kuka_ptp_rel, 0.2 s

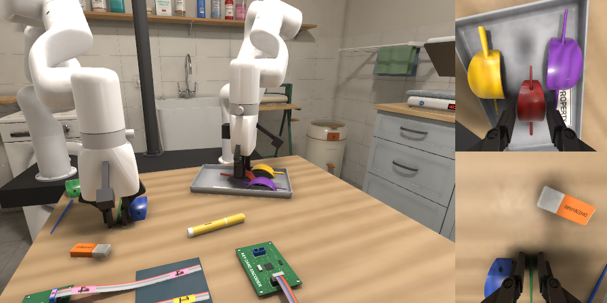R joints 50 27 -19 107 11 48 18, 525 -33 25, 0 0 -100, 12 -99 0, 20. L joints -113 26 121 152 -31 47 94, 390 273 48, -1 0 -100, 87 -50 -1, 47. Camera 1013 92 309, -93 21 -32, 22 98 0

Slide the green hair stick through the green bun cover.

R: GRIP(0.0)
L: GRIP(54.2)
